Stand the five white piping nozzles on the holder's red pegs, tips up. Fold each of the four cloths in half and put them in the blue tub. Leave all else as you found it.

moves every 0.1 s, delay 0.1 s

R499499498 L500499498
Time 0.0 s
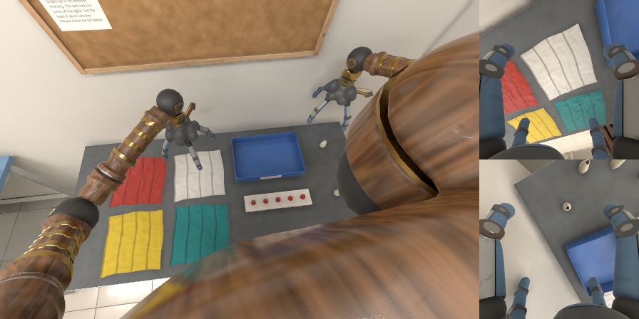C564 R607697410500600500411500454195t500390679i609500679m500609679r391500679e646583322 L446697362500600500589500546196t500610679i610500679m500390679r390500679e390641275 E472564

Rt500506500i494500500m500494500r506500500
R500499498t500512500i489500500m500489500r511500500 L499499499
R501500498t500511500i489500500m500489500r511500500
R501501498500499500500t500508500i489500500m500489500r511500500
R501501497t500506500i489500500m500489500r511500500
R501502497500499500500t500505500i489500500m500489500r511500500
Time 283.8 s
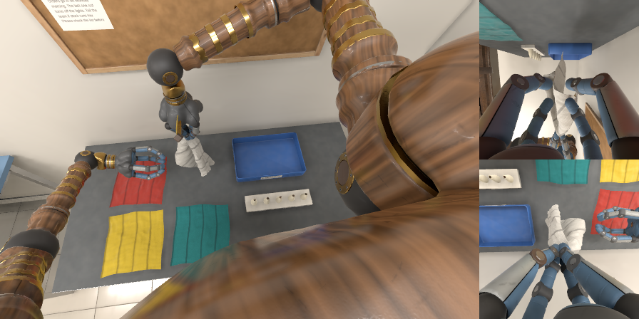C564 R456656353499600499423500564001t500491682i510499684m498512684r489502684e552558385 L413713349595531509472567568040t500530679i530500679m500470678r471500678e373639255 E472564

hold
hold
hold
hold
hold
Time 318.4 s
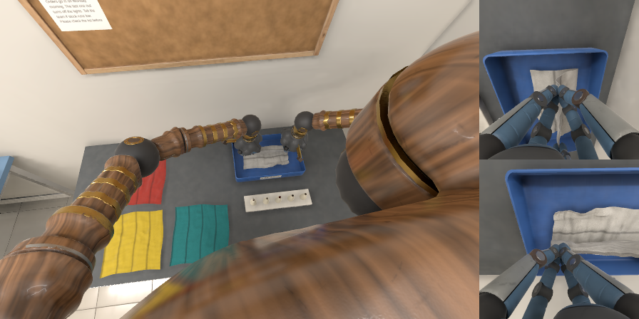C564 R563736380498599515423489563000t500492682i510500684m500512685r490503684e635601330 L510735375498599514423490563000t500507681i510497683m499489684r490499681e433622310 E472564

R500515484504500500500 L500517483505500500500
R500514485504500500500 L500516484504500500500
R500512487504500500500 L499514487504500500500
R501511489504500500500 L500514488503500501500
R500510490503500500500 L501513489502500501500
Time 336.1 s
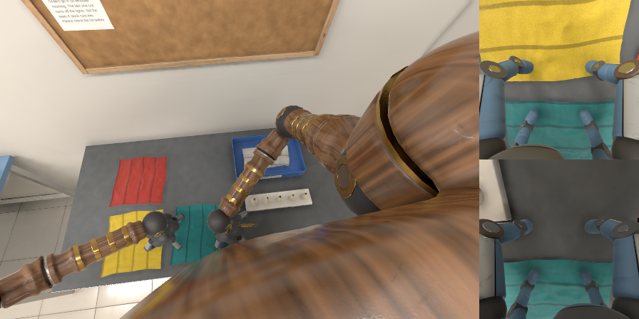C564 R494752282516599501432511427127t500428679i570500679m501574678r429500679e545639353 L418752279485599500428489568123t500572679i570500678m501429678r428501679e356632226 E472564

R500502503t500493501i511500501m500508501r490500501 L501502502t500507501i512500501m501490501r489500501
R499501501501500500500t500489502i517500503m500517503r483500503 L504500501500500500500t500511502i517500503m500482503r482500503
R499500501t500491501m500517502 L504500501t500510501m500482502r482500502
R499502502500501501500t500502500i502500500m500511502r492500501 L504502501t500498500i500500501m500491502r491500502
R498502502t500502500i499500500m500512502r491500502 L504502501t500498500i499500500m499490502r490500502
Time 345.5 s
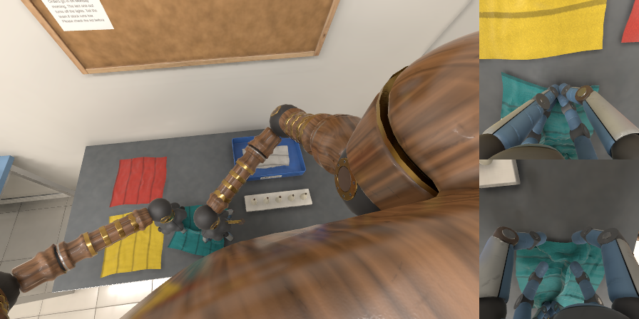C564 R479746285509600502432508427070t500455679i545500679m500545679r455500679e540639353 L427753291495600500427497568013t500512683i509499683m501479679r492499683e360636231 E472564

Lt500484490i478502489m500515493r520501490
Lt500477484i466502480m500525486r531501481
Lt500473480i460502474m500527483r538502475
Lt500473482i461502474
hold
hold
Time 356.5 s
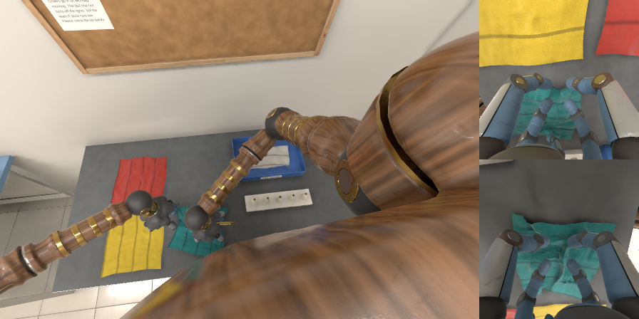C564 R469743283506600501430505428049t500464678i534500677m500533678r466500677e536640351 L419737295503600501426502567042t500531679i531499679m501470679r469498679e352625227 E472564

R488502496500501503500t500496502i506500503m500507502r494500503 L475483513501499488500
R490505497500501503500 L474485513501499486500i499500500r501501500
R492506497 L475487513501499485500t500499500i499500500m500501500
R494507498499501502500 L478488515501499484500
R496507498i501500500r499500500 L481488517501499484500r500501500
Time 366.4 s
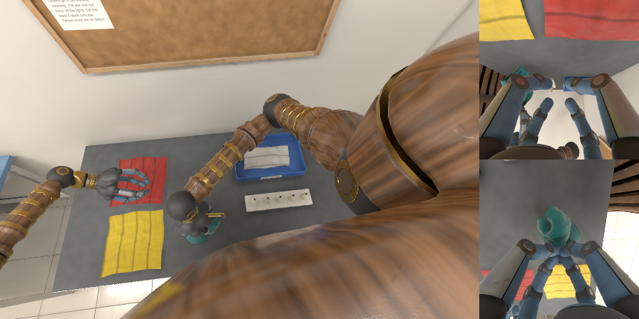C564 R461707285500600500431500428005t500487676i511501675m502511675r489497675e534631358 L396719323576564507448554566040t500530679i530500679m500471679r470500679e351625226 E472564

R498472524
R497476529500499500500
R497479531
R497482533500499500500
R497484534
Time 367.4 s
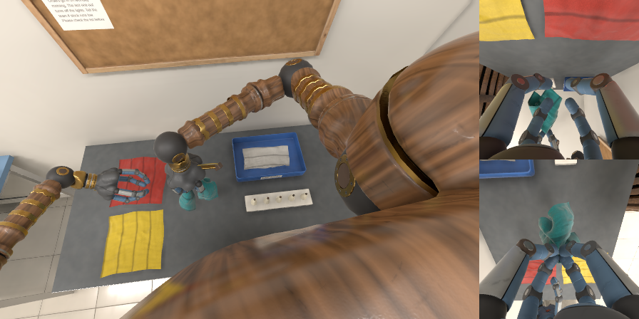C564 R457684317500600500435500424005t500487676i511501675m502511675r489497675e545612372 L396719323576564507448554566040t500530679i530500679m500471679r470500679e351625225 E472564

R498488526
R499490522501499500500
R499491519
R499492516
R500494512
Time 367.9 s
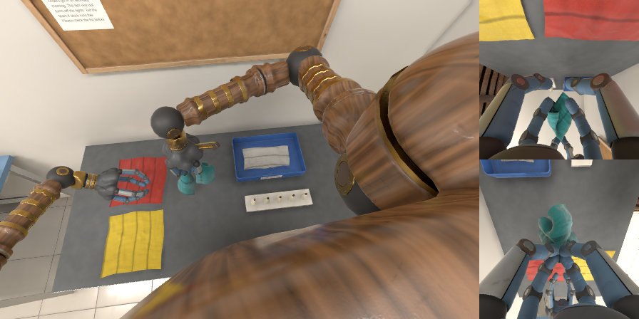C564 R455678331500600500436500423005t500487676i511501675m502511675r489497675e549604376 L396719323576564507448554566040t500530679i530500679m500471679r470500679e351625225 E472564

R500496509
R501497506
hold
hold
hold
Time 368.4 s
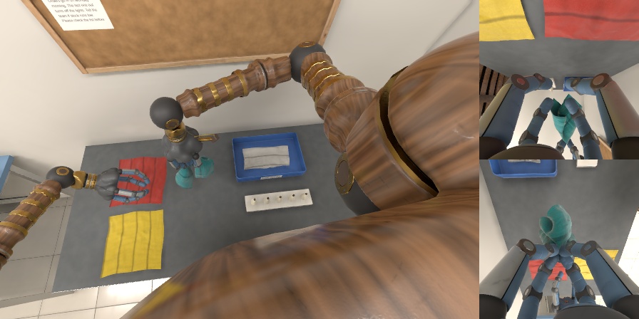C564 R455676336500600500436500423005t500487676i511501675m502511675r489497675e550603377 L396719323576564507448554566040t500530679i530500679m500471679r470500679e351625225 E472564

hold
hold
hold
hold
hold
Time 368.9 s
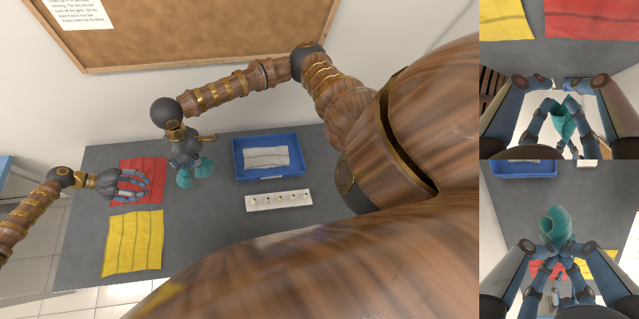C564 R455676336500600500436500423005t500487676i511501675m502511675r489497675e550603377 L396719323576564507448554566040t500530679i530500679m500471679r470500679e351625225 E472564

hold
hold
hold
hold
hold
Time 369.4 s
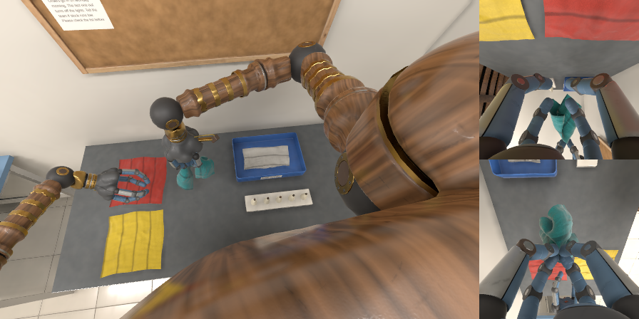C564 R455676336500600500436500423005t500487676i511501675m502511675r489497675e550603377 L396719323576564507448554566040t500530679i530500679m500471679r470500679e351625225 E472564

hold
hold
hold
hold
hold
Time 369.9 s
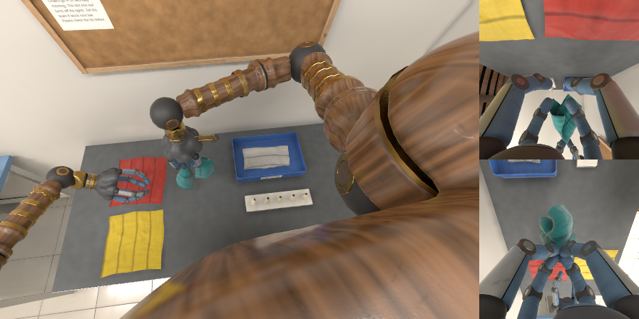C564 R455676336500600500436500423005t500487676i511501675m502511675r489497675e550603377 L396719323576564507448554566040t500530679i530500679m500471679r470500679e351625225 E472564

hold
hold
hold
hold
hold
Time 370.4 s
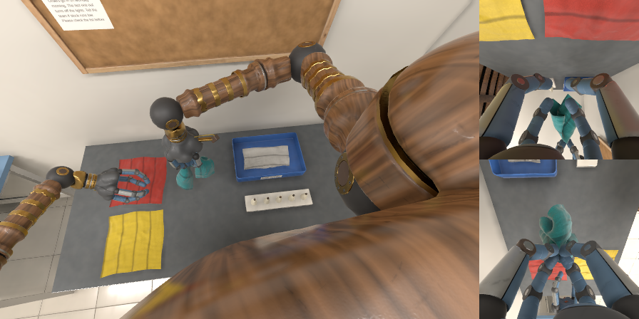C564 R455676336500600500436500423005t500487676i511501675m502511675r489497675e550603377 L396719323576564507448554566040t500530679i530500679m500471679r470500679e351625225 E472564

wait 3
R501499500500498500500
R501499500500497500500 L502498500500499499500
R502498499500496500500 L503498500
R502498499500494500500 L504498500501499499500
R502497499500492500500 L505498500501499498500
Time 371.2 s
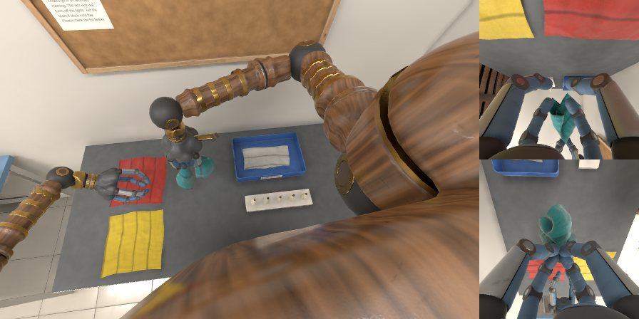C564 R455676336500600500440500420005t500487676i511501675m502511675r489497675e550602377 L396718323577564508448555565040t500530679i530500679m500471679r470500679e352625225 E472564

R501497500500490500500 L506498500501499497500
R501496500500488501500 L507498501501499496500
R501496499500486501500 L507497501501498496500
R502496499500484500500 L508497501501498496500
R502495500500483500500 L509497501501498495500
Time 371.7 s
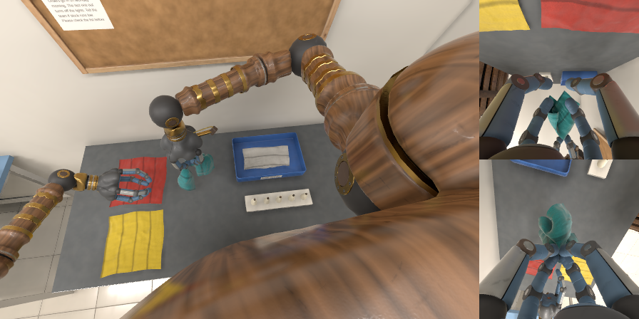C564 R455674336500600500460500409005t500487676i512501675m502511675r489497675e550598378 L399717324580558511450557565040t500530679i530500679m500471679r470500679e353628223 E472564

R502495500499482500500e497486504 L509497501501498495500
R502495499499482500500 L508497502501498495500
R501495500500482500500 L509497502501498495500
R501496499500482500500 L509497501501498494500
R502495499500482500500 L509497501501498494500
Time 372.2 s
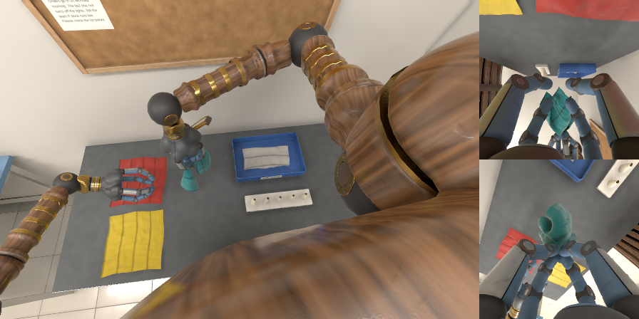C564 R455672336500600500493500400004t500487676i512500675m503511675r489497675e548592380 L404716325585550515453560564040t500530679i530500679m500471679r470500679e357633222 E472564

R502495499500482500500 L509497501501498495500
R502495500500482500500 L509497501501498495500e505506503
R502495500500482500500 L509497502501498495500e505506503
R501495499500482500500 L510498502501498495500e507507503
R501495499500483500500 L509497502501498495500
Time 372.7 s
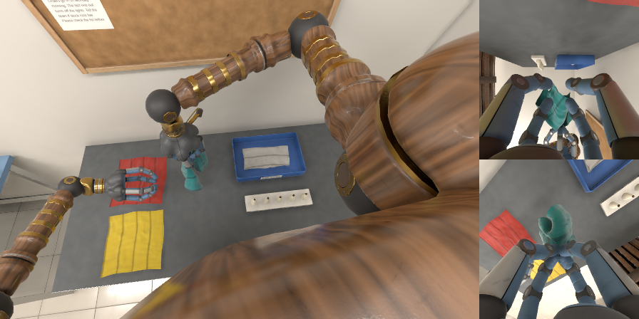C564 R455670336500600500527500404004t500487676i512500675m503511675r489497675e547586382 L408714326589541519457564564040t500530679i530500679m500471679r470500679e360636221 E472564

R502495500500483500500 L509497501501498495500
R502495499500482500500 L509497501501498495500
R502496499500483500500e497489502 L509497501501498495500
R501496500500485501500e499489502 L507497501501498496500
R501496500499488501500 L507498501501498496500
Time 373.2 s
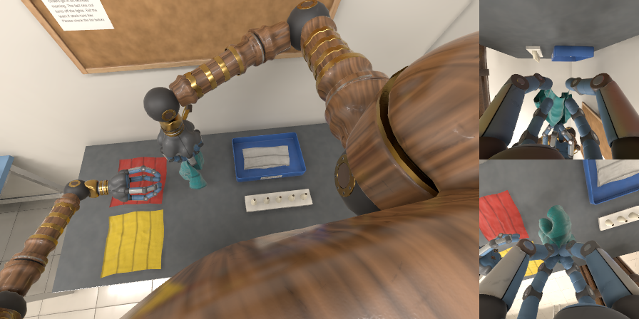C564 R455668336501600500557500418004t500487676i512500675m502511675r489497675e545581383 L412713327592532523461567563040t500530679i530500679m500471679r470500679e365641221 E472564

R502497499499490500500 L506498500501498497500
R502497499500491500500 L505498500501499498500
R502498499500493500500 L504498500500499498500
R501498500500495500500 L504499500
R501499500500497500500 L503499500500500499500
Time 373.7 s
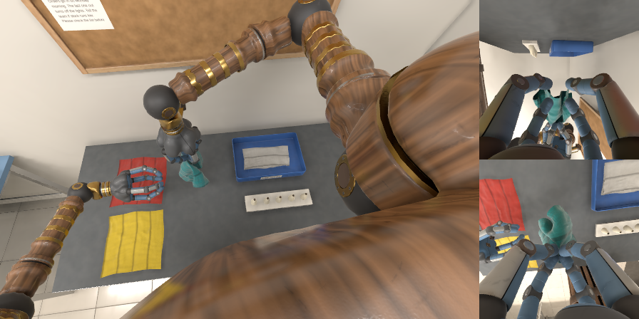C564 R455667336500600499570499429004t500487676i512500675m502511675r489497675e545578384 L414712328593527526463568563040t500530679i530500679m500471679r470500679e367643220 E472564

hold
hold
hold
R502499499
hold
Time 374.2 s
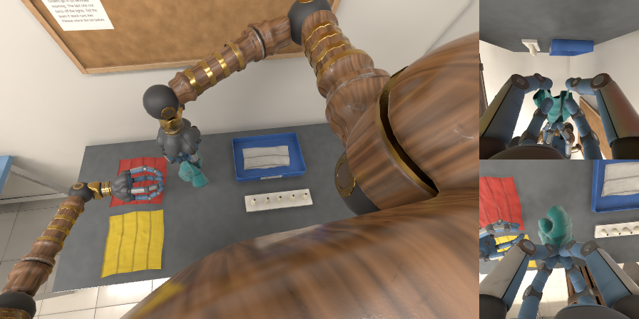C564 R455667336500600499571499430004t500487676i512500675m502511675r489497675e545577384 L414712328593526526463568563040t500530679i530500679m500471679r470500679e368644220 E472564

hold
hold
hold
hold
hold
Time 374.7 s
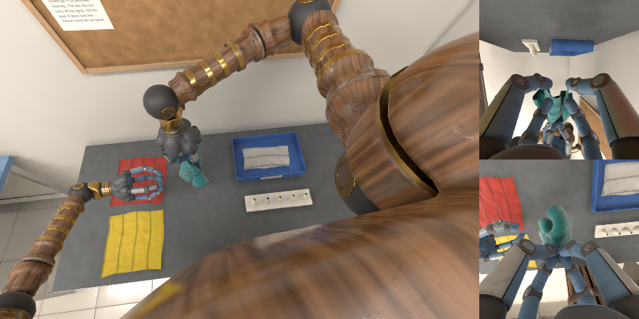C564 R455667336500600499571499430004t500487676i512500675m502511675r489497675e545577384 L414712328593526526463568563040t500530679i530500679m500471679r470500679e368644220 E472564

hold
hold
hold
hold
hold
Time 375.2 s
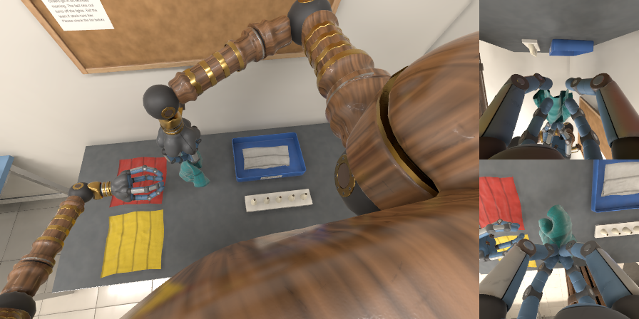C564 R455667336500600499571499430004t500487676i512500675m502511675r489497675e545577384 L414712328593526526463568563040t500530679i530500679m500471679r470500679e368644220 E472564

hold
hold
hold
hold
hold
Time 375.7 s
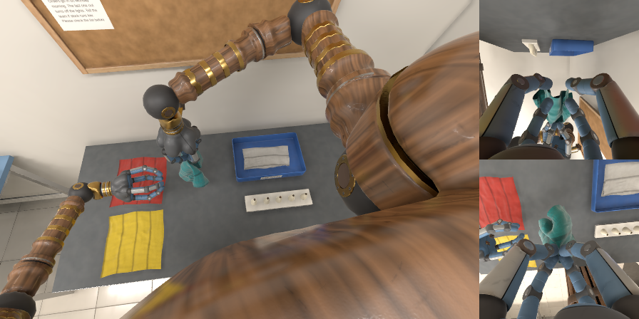C564 R455667336500600499571499430004t500487676i512500675m502511675r489497675e545577384 L414712328593526526463568563040t500530679i530500679m500471679r470500679e368644220 E472564

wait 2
L504498499
L509497497
L515496496
L519494495e501501493
L523492493e500501491
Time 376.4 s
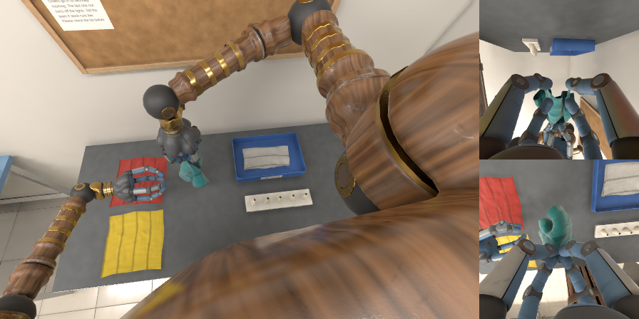C564 R455667336500600499571499430004t500487676i512500675m502511675r489497675e545577384 L418712327593526526463568563040t500530679i530500679m500471679r470500679e369644218 E472564

L524492493e502502490
L525493493e504502491
L525493492e504502492
L524493493e503502493
L521493494
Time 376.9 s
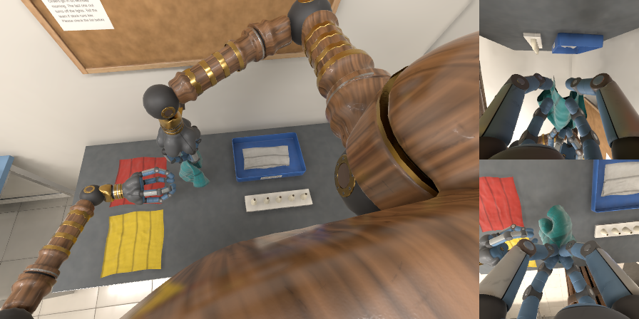C564 R455667336500600499571499430004t500487676i512500675m502511675r489497675e545577384 L430708324593526526463568563040t500530679i530500679m500471679r470500679e370645211 E472564

L516495495
L510497497
L505498498
hold
hold
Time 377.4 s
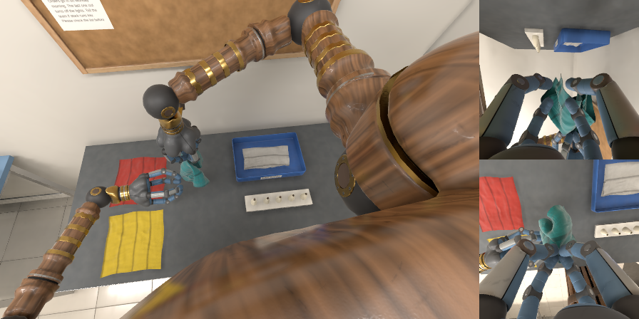C564 R455666336500600499571499430004t500487676i512500675m502511675r489497675e545577384 L437706322593526526463568563040t500530679i530500679m500471679r470500679e370646208 E472564

L501501500
L501504501
L502507502
L503509502
L508509503
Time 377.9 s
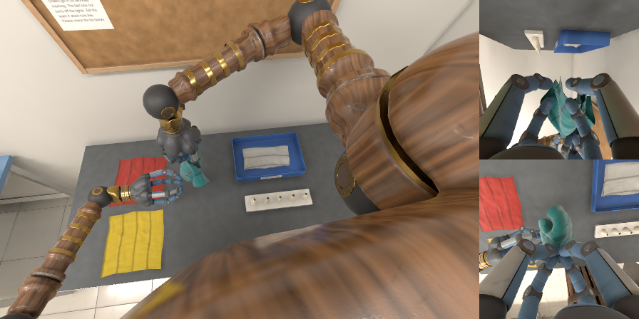C564 R455666336500600499571499430004t500487676i512500675m502511675r489497675e545577384 L437708323593526526464568563040t500530679i530500679m500471679r470500679e371646209 E472564

L512507505
L515504505e503503509
L517500504e501502507
L518498503e503502506
L517498504e504503506
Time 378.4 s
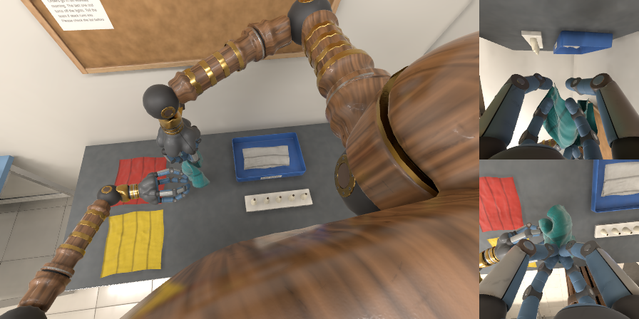C564 R455666336500600499571499430004t500487676i512500675m502511675r489497675e545577384 L444711325593526526464568563040t500530679i530500679m500471679r470500679e374648212 E472564

L516499503e504503506
L514499503
L510498502
L506498501
L503499500
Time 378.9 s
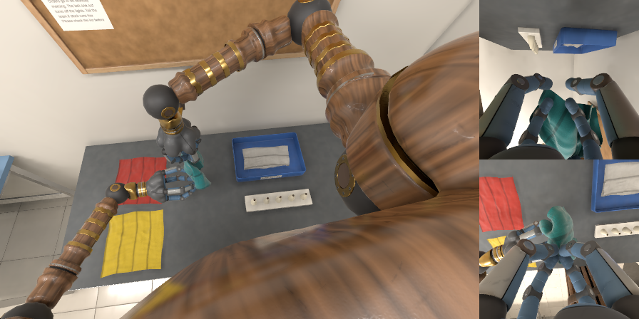C564 R454667336500600499571499430004t500487676i512500675m502511675r489497675e545577384 L450711327593526526464568563040t500530679i530500679m500471679r470500679e375650214 E472564

hold
hold
hold
hold
hold
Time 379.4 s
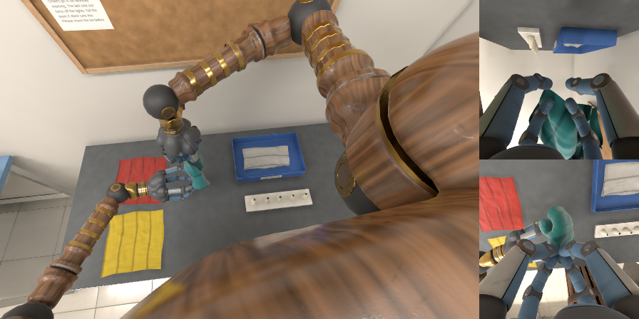C564 R455667336500600499571499430004t500487676i512500675m502511675r489497675e545577384 L451711327593526526463568563040t500530679i530500679m500471679r470500679e376650214 E472564

hold
hold
hold
hold
hold
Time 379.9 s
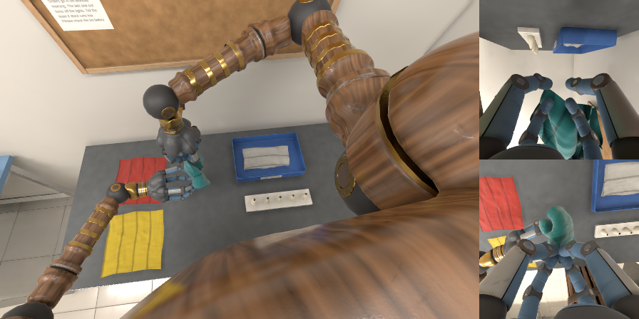C564 R455667336500600499571499430004t500487676i512500675m502511675r489497675e545577384 L451711327593526526463568563040t500530679i530500679m500471679r470500679e376650214 E472564

hold
hold
L501502499
L500504498
L499508498
L498511498
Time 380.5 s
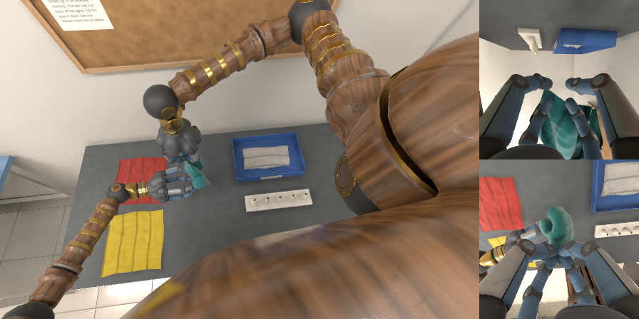C564 R455667336500600499571499430004t500487676i512500675m502511675r489497675e545577384 L450712327593526526463568563040t500530679i530500679m500471679r470500679e376650214 E472564

L498513499
L497513499
L497514498e502502507
L498513498
L499509498
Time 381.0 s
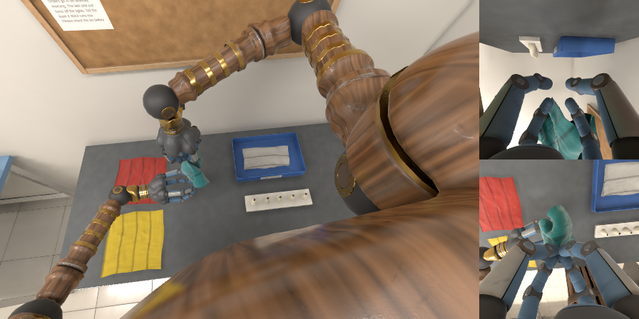C564 R454666336500600499571499430004t500487676i512500675m502511675r489497675e545577384 L448719327593526526464568563040t500530679i530500679m500471679r470500679e379652216 E472564

L499505499
L500502499
hold
hold
hold
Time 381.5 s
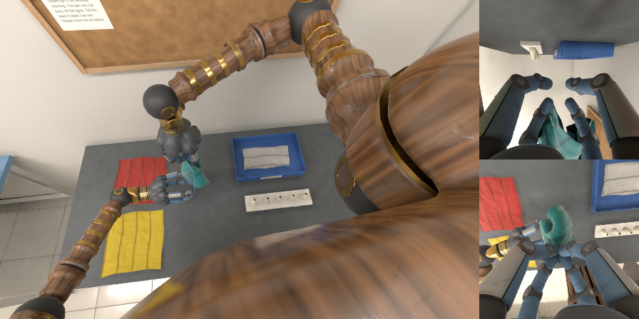C564 R455666336500600499571499430004t500487676i512500675m502511675r489497675e545577384 L448722326593526526464568563040t500530679i530500679m500471679r470500679e380653216 E472564

hold
hold
hold
hold
hold
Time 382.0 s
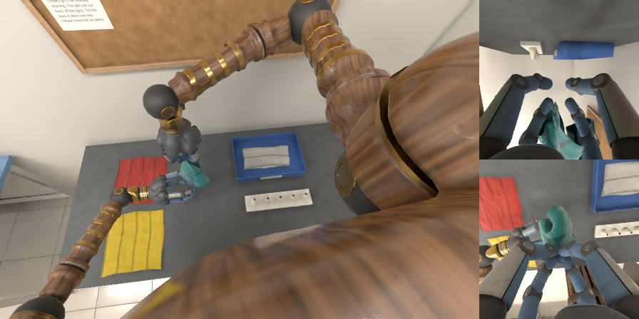C564 R455666336500600499571499430004t500487676i512500675m502511675r489497675e545577384 L448722326593526526463568563040t500530679i530500679m500471679r470500679e379653216 E472564

hold
hold
hold
hold
hold
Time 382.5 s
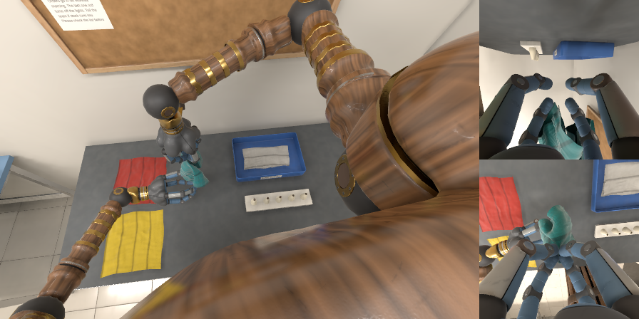C564 R455666336500600499571499430004t500487676i512500675m502511675r489497675e545577384 L448722326593526526463568563040t500530679i530500679m500471679r470500679e379653216 E472564

hold
hold
hold
hold
hold
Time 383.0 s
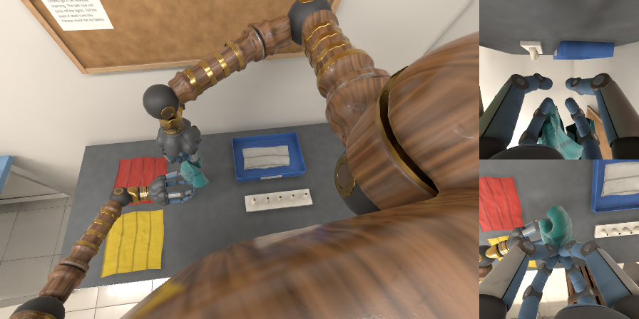C564 R455666336500600499571499430004t500487676i512500675m502511675r489497675e545577384 L448722326593526526463568563040t500530679i530500679m500471679r470500679e379653216 E472564

hold
hold
hold
hold
hold
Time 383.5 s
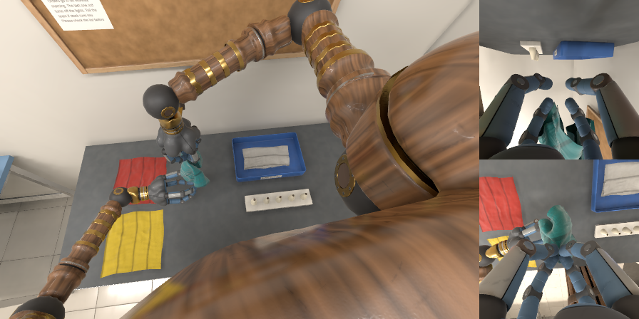C564 R455666336500600499571499430004t500487676i512500675m502511675r489497675e545577384 L448722326593526526463568563040t500530679i530500679m500471679r470500679e379653216 E472564

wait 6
L502498500t500496500i497500500m500503500r504500500
L504497500t500497498i496500498m500504498r504500498
L506495501t500491496i487500494m500513494r513500494
L508493501t500499499i498500499m500501499r502500499
L507490500t500494498i491500496m500509496r509500496
L504488499t500489495i485500492m500515492r516500492
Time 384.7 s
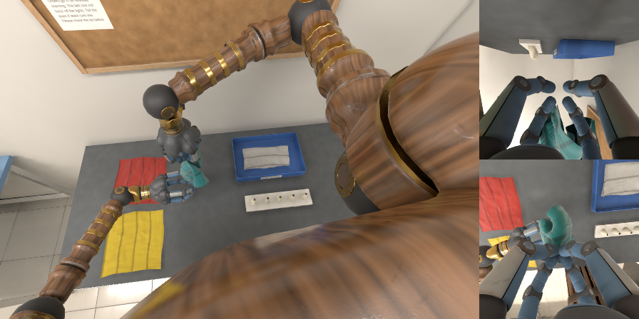C564 R455666336500600499571499430004t500487676i512500675m502511675r489497675e545577384 L450720327593526526463568563025t500523676i522500675m500479675r479500675e379653216 E472564

L502487499t500484491i478500487m500522487r522500487
L501488499t500507504i509500506m500491506r490500506e494495501
L501488500m500485509e493495501
L501489500
L501491499
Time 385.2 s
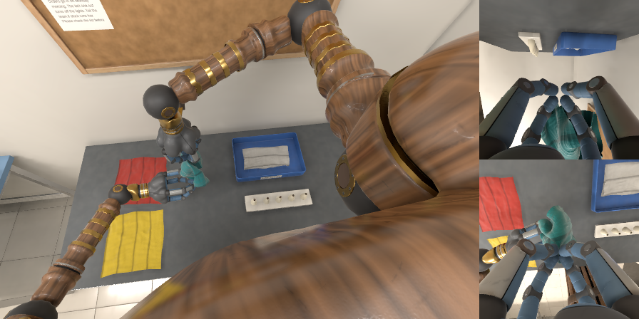C564 R454667336500600499571499430004t500487676i512500675m502511675r489497675e545577384 L451714327593526526463568563022t500522677i520500676m500480676r480500676e377651215 E472564

L500494499
hold
hold
hold
hold
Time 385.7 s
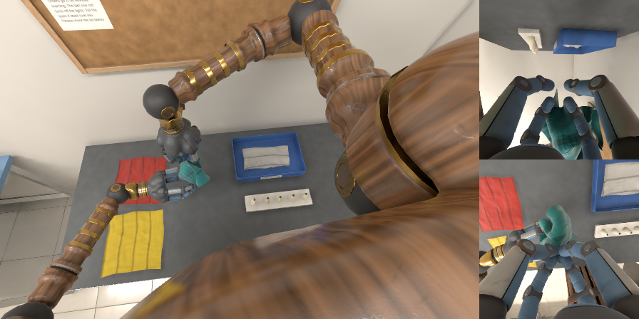C564 R455666336500600499571499430004t500487676i512500675m502511675r489497675e545577384 L450711327593526526463568563032t500526679i525500679m500475679r474500679e376650214 E472564

hold
hold
hold
hold
hold
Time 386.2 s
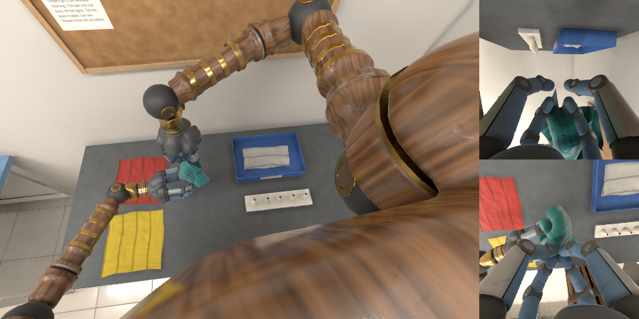C564 R455666336500600499571499430004t500487676i512500675m502511675r489497675e545577384 L451711327593526526463568563032t500526679i525500679m500475679r474500679e376650214 E472564

hold
hold
hold
hold
hold
